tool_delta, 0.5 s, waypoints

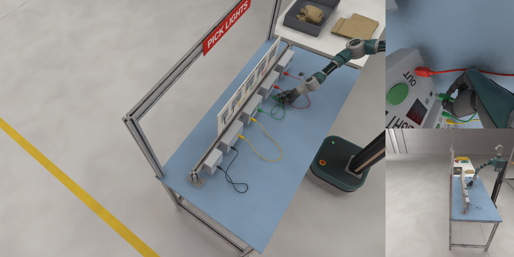R 418 1343 983, -99 0 -14, -1 100 1, 2, tips 17 35 124, 16 58 125, 7 45 63, -10 43 56, -22 41 51. Base. Camera 2252, -8 86 50, 100 9 0

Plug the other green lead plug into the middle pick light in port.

R501501501499500502498t498508498i501492497m500500500r500500500l500500500
